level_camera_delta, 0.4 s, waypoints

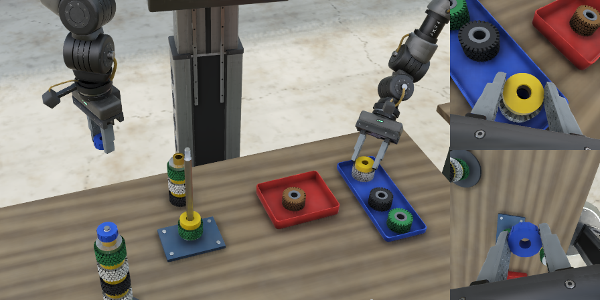R -240 811 987, 0 100 0, -65 0 76, 35. L 370 1076 1235, -40 63 -67, -86 0 51, 46. Camera 1890, 0 64 76, 100 -1 0

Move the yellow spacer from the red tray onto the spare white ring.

R500500500500500500490 L500500500500500500520
